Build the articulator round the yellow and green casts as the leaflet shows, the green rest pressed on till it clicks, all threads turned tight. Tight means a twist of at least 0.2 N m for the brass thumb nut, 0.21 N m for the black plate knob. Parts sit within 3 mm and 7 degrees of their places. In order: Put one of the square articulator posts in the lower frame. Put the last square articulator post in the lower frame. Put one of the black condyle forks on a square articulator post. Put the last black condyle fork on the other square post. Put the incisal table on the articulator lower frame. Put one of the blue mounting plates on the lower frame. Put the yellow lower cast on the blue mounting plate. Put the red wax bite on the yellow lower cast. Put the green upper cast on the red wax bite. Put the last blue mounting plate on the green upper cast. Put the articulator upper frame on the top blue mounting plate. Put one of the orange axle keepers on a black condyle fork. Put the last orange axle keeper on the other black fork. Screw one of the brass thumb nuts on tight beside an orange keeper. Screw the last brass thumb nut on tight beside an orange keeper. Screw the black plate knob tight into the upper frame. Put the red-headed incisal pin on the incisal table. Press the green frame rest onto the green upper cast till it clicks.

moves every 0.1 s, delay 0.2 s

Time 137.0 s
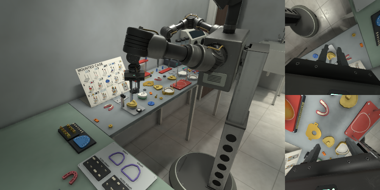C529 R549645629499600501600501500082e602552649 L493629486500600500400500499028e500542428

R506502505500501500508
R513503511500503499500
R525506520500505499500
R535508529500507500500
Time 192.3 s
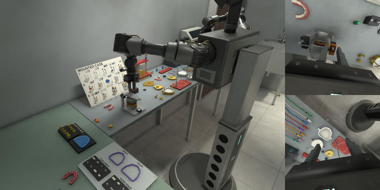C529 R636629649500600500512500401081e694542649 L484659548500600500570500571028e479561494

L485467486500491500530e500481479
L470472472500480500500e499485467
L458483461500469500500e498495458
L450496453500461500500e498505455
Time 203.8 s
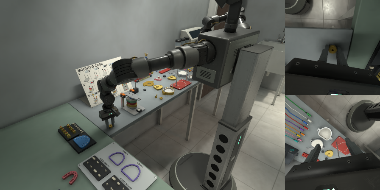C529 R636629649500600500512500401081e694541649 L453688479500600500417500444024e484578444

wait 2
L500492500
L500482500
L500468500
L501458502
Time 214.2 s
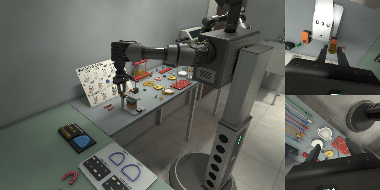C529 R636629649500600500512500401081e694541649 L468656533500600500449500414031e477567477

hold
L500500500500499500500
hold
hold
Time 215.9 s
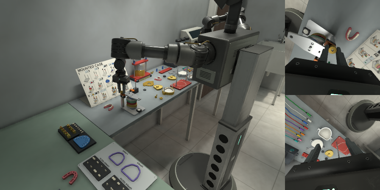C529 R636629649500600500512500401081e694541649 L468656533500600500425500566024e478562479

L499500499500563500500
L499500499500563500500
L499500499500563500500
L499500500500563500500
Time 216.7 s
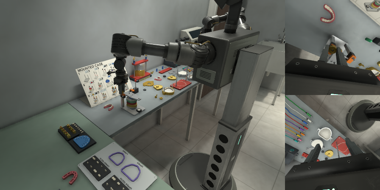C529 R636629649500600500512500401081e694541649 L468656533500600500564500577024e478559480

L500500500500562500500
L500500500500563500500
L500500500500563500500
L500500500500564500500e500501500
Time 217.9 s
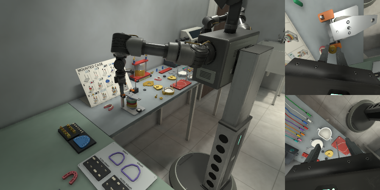C529 R636629649500600500512500401081e694541649 L468656533500600500524500403024e478558480

L500500500500500500510
L500500500500500500507
hold
hold
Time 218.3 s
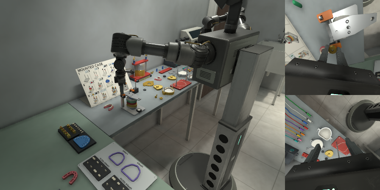C529 R636629649500600500512500401081e694541649 L468656533500600500524500403034e478558480

L500500499500496500500
L500500500500477500500
L500500500500456500500
L500500500500442500500
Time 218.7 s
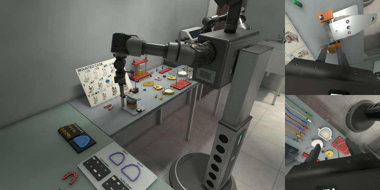C529 R636629649500600500512500401081e694541649 L467656533500600500540500408031e478558480

L500500499500437500500e499506496
L500500500500437500500
L500500500500437500500
L500500500500437500500
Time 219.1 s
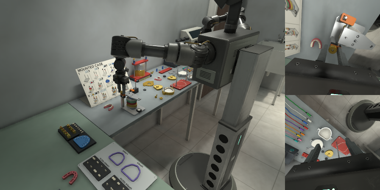C529 R636629649500600500512500401081e694541649 L467656533500600500590500456031e478561479

L501500500500437500500e500504499
L500500500500437500500
L500500500500437500500
L500499500500437500500
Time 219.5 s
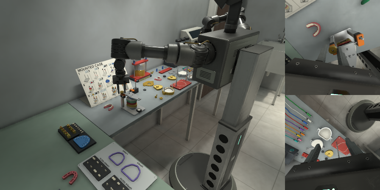C529 R636629649500600500512500401081e694542649 L468656533500600500593500536031e478563478

L500500499500438500500
L500500500500437500500e500500500
L501500500500437500500e500495501
L501499501500437500500
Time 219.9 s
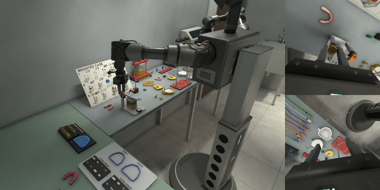C529 R636629649500600500512500401081e694542649 L467656533500600500527500596031e477565477

L501500500500437500500
L500501499499437499500e500500501
L499500500500437500500
L499499500500437500500e500499500
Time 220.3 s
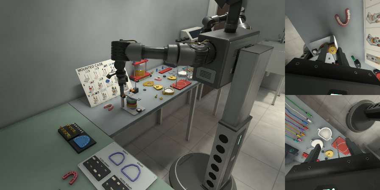C529 R636629649500600500512500401081e694541649 L468656533500600500457500590031e477565477

L501499500500438500500
L501500500500437500500e500497501
L500501500500437500500
L500500500500436500500
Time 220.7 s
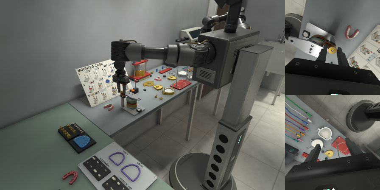C529 R636629649500600500512500401081e694541649 L468656533500600500405500530031e477565477

L500500500500437499500e500502499
L500500500500437499500e500495501
L500499500500437500500
L500499500500437500500
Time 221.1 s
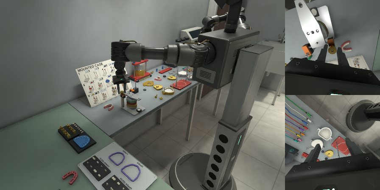C529 R636629649500600500512500401081e694541649 L467657533500600500413500451031e477565478

L500501499500441500469
L500500500500459500500e500502499
hold
L500499500500496500500
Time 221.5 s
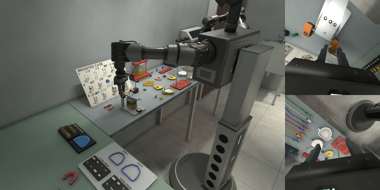C529 R636629649500600500512500401081e694541649 L467656533500600500469500405026e477566477

L500499499500503500500
L500499499500523500500
L500499499500545500500
L500499500500559500500
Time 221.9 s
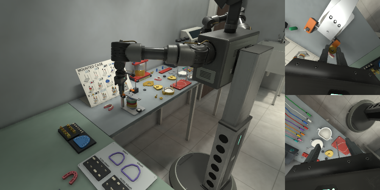C529 R636629649500600500512500401081e694541649 L468656533500600500464500407024e477566477

L500499500500563500500e501491504
L500499499500563500500
L500499499500563500500
L500499499500563500500
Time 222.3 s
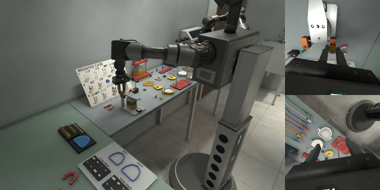C529 R636629649500600500512500401081e694542649 L468656533500600500405500469024e478563478

L500499499500563500500e500493502
L500499499500562500500
L500499499500562500500e501489504
L500499499500563500500
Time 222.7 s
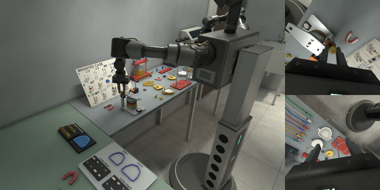C529 R636629649500600500512500401081e694541649 L468656533500600500413500549024e478561479

L499499499500564500500
L499499499500563500500e500501499
L499499499501563500500
L499499499501563500500
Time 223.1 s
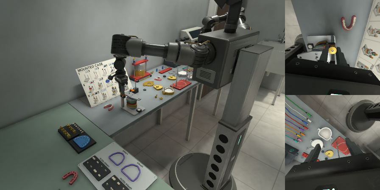C529 R636629649500600500512500401081e694541649 L468656533500600500467500594024e478559480

L499499500500563500500e500500500
L499499500500563500500
L499499500501563500500
L499499500501564500500e500500499
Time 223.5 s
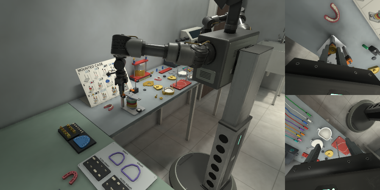C529 R636629649500600500512500401081e694542649 L468656533500600500546500589024e478560480

L499499500501563500500
L499499500501564500500
L500499500501563500500e500501499
L500499500501562500500
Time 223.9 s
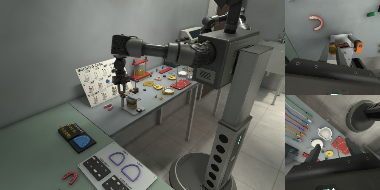C529 R636629649500600500512500401081e694541649 L468656533500600500597500525024e478559480

L500499500500562500500
L500500500500563500500e500499500
L500499500500563500500
L500499500500563500500
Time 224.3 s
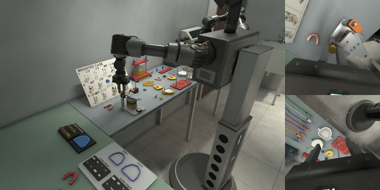C529 R636629649500600500512500401081e694541649 L468657533500600500585500447024e478559480

L500499500500560500500
L500499500500540500500
L500499500500519500500
hold
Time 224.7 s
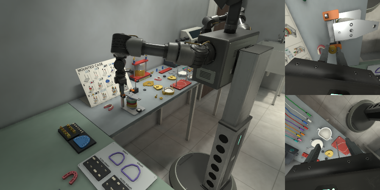C529 R636629649500600500512500401081e694541649 L468657533500600500525500403024e478558481

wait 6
L500498500500500500510
L500498500500500500508
hold
hold
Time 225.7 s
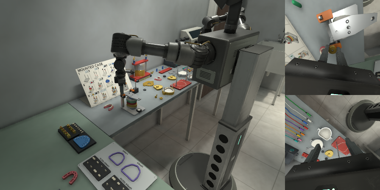C529 R636629649500600500512500401081e694541649 L467656533500600500524500403029e478558481

L500500499500488500500
L500500499500466500500
L500501500500447500500
L500501500500439500500
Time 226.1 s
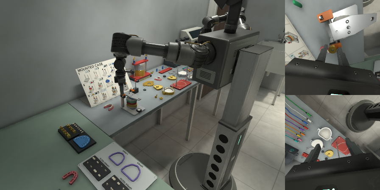C529 R636629649500600500512500401081e694541649 L467656533500600500533500405032e478558480

L500500500500437500500
L500500499500437500500
L500500500500437500500
L501500500500437500500
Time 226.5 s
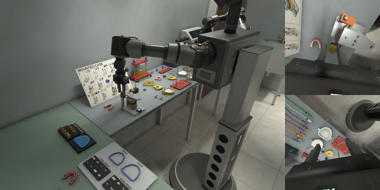C529 R636629649500600500512500401081e694541649 L467656533500600500594500465032e478562479

L500499500500437500500e500503499
L500500499500437500500
L500500500500436500500
L501500500500437500500e500503501
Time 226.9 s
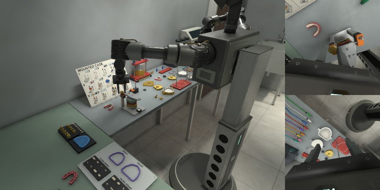C529 R636629649500600500512500401081e694542649 L467656533500600500593500536032e477564478

L500500500500437500500e500498501
L500500500500437500500
L500500500500437500500
L501500500499437500500e500502502
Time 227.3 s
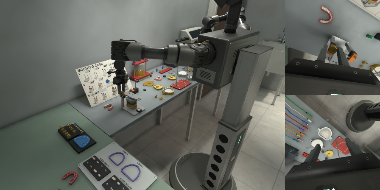C529 R636629649500600500512500401081e694541649 L467656533500600500537500593032e477565477

L500499500499437500500e500496502
L500500500500437500500
L500499500500437500500
L501500499500437500500e500499499
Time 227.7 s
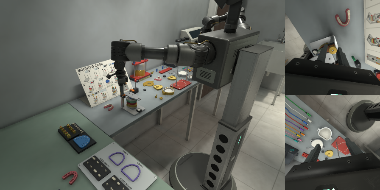C529 R636629649500600500512500401081e694541649 L467656533500600500457500590032e477565478

L500500500500436500500
L500500501500437500500e500498501
L500500500500437500500
L500499500500438500500e500496500
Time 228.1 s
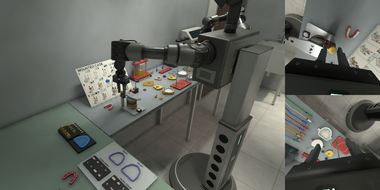C529 R636629649500600500512500401081e694541649 L468656533500600500404500529032e477565477

L500500499500438500500
L500500500500437500500e500499500
L500500500500436499500
L500499500500437500500
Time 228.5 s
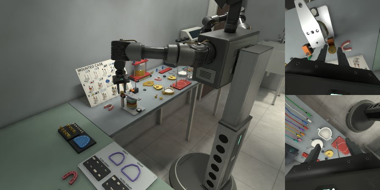C529 R636629649500600500512500401081e694541649 L467656533500600500413500451032e477565477

L500499500500449500468
L500501500500472500500
L500500500
L500500499500499500500
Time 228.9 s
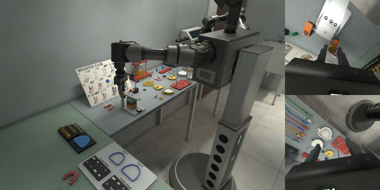C529 R636629649500600500512500401081e694541649 L467656533500600500469500405029e477567477

hold
hold
L500500500500512500500e500495501
L500500500500534500500
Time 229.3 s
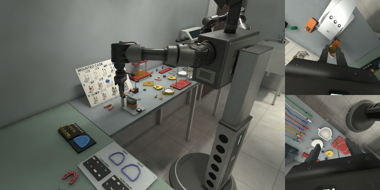C529 R636629649500600500512500401081e694541649 L468656533500600500472500404024e477567477

L500500500500553500500
L500500499500562500500
L500500499500563500500e500493501
L500500499500563500500
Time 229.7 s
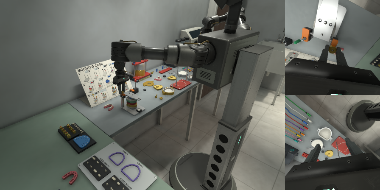C529 R636629649500600500512500401081e694542649 L468656533500600500418500442024e477566477

L500500499500563500500
L500500499500563500500e501492503
L500500499500563500500
L500500499500563500500
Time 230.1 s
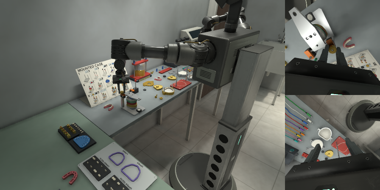C529 R636629649500600500512500401081e694541649 L468656533500600500402500520024e477563478

L500500499500563500500
L500500499500563500500e501491503
L500500499500564500500
L499500499500563500500e500498500
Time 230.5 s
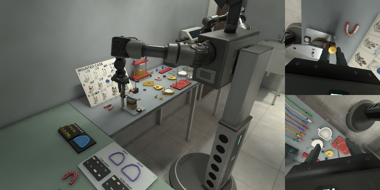C529 R636629649500600500512500401081e694541649 L468656533500600500448500586024e478561479

L499500499500563500500
L499500500500563500500
L499500500500563500500
L499500500500563500500e500501499
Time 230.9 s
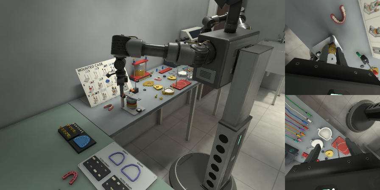C529 R636629649500600500512500401081e694541649 L468656533500600500518500598024e478559480

L499500500500563500500
L500500500500563500500
L500500500500563500500e500500500
L500500500500563500500
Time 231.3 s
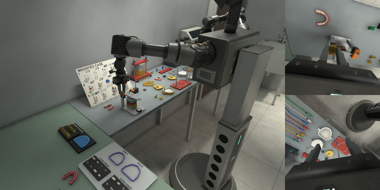C529 R636629649500600500512500401081e694541649 L468656533500600500584500554024e478559480

L500500500500563500500
L500500500500563500500e500501500
L500500500500563500500
L500500500500564500500
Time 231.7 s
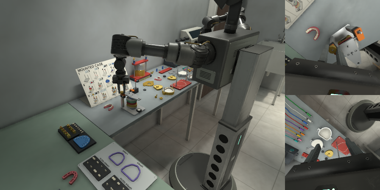C529 R636629649500600500512500401081e694541649 L468656533500600500597500476024e478559480

L500500500500563500500
L500500500500562500500
L500500500500551500500
L500500500500529500500
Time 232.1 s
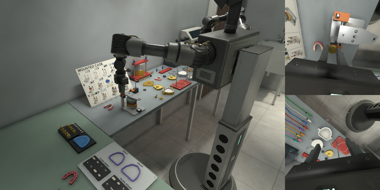C529 R636629649500600500512500401081e694542649 L468656533500600500548500412024e478558480

L500500500500510500500
hold
hold
hold
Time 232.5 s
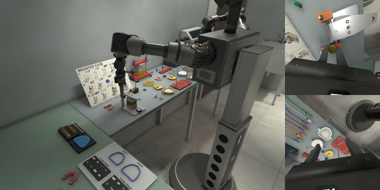C529 R636629649500600500512500401081e694542649 L468656533500600500524500403024e478557480

hold
hold
L500501500
hold
hold
L500501500500500500510
L500501500500500500507
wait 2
L500500500500489500500
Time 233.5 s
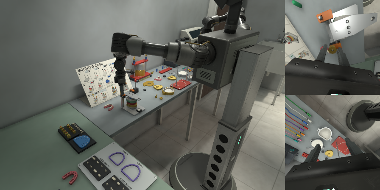C529 R636629649500600500512500401081e694542649 L467657533500600500524500403031e478558480

L500500500500468500500
L500500499500451500500
L500500499500443500500e499506497
L500500500500442500500
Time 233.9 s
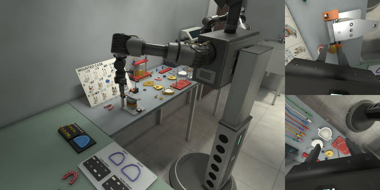C529 R636629649500600500512500401081e694542649 L468657533500600500554500416031e478559480

L500499500500441500500
L500500500500442500500
L500500500500442500500e500503499
L500500500500442500500
